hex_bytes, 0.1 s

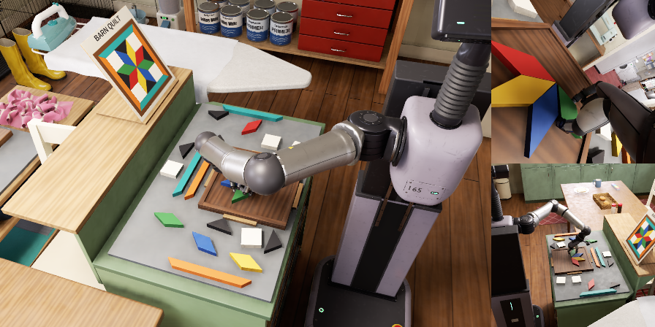R -7 955 818, 0 100 -1, 96 0 -29, 22, tips 13 15 104, 13 61 105, 5 38 53, -9 36 47. Base. Camera 1846, 0 71 70, 100 0 0

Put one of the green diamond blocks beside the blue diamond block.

80A802803800800800EC7800800800800800800800800800800800800800800800
